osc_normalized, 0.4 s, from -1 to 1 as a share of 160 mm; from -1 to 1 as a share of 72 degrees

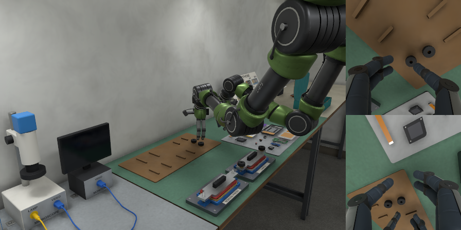R 574 -260 95, -4 2 -100, -95 31 5, 38, tips 0 -28 145, 12 27 147, -12 27 147. L 622 -126 73, -2 3 -100, 69 -72 -4, 38, tips 0 28 145, 12 -27 147, -12 -27 147. Base. Camera -114 898 569, 63 -71 -30, -75 -66 -1

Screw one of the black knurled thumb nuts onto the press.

[0.002, -0.007, 0.002, 0.001, -0.006, -0.002, 0.41, 0.000, 0.000, 0.000, 0.000, 0.000, 0.000, 0.000, 0.000, 0.000, 0.043, -0.087, -0.012, -0.001, 0.002, -0.011, 0.40, 0.000, 0.000, 0.000, 0.000, 0.000, 0.000, 0.000, 0.000, 0.000, 0.000, 0.000, 0.000]
